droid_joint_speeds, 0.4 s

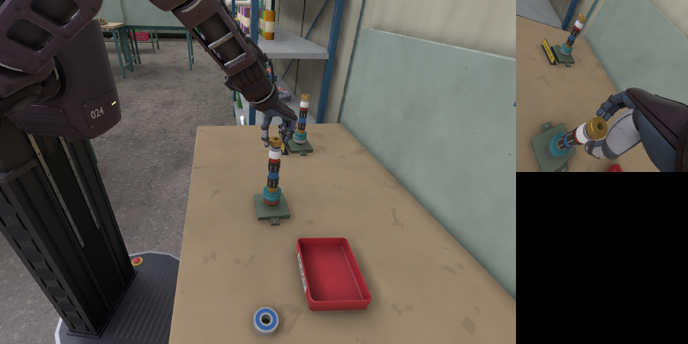R joints 128 9 -141 103 85 -17 59, 511 47 219, 0 -1 -100, 76 66 -1, 39, tips 13 14 104, 20 66 105, 6 66 106, -8 34 55, -18 33 48. Torso joints 639. Camera 521 -537 506, -7 83 -55, 99 11 3

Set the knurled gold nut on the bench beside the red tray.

[-0.36, -0.01, 0.68, 0.02, -0.38, -1.64, 1.55, 0.51, 0.000, 0.000, 0.000, 0.000, 0.000, 0.000, 0.000, 0.000, 0.000, 0.000, 0.000, 0.000, 0.000, -0.002, 0.003, 0.001]
